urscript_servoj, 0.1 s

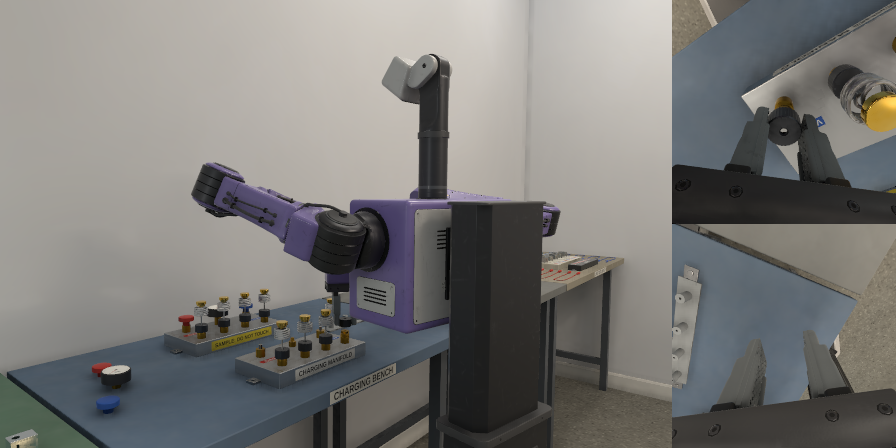R joints 135 87 58 127 57 124 44, 378 -344 181, 0 0 -100, -73 -68 0, 38. L joints 114 29 69 136 -57 -82 96, 283 48 92, 0 0 -100, 49 87 0, 31. Torso joints 748. Base. Camera -653 812 405, 79 -62 -6, -62 -79 0
servoj([2.3641, 1.5262, 1.0134, 2.2243, 0.9907, 2.1608, 0.7731]) # right
rq_move(151) # right
servoj([1.9980, 0.5056, 1.2112, 2.3753, -0.9936, -1.4324, 1.6699]) # left
rq_move(171) # left
set_torso([0.748])
set_base([0.000, 0.000, 0.0000])

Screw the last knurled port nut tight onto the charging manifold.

servoj([1.9934, 0.5046, 1.2019, 2.3747, -1.0097, -1.4207, 1.6840]) # left
rq_move(255) # left
set_base([0.000, 0.000, 0.0003])
